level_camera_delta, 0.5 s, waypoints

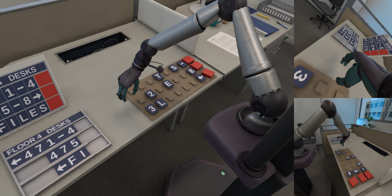R -11 725 702, -1 100 -1, -72 -1 -69, 48, tips 15 15 125, 24 78 125, 7 78 125, -10 40 66, -21 40 59. Base. Camera 794, 7 72 69, 99 -10 0

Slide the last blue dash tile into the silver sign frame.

R642500662500498498499t500500500i500500500m500501500r500500500l500500499 B500500500
